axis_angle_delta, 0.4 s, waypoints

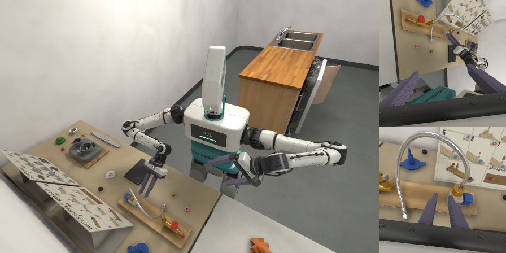R 482 -217 99, 73 -12 -67, -12 -99 5, 28. L 332 143 315, 8 -78 -63, 8 -62 78, 128. Base. Camera 825 302 1033, -65 -39 -65, -48 88 -5

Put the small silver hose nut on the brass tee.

right position: -1.3 6.3 -0.5; rotation: 0.03 0.97 0.23 24.9
left position: 0.0 0.0 0.0
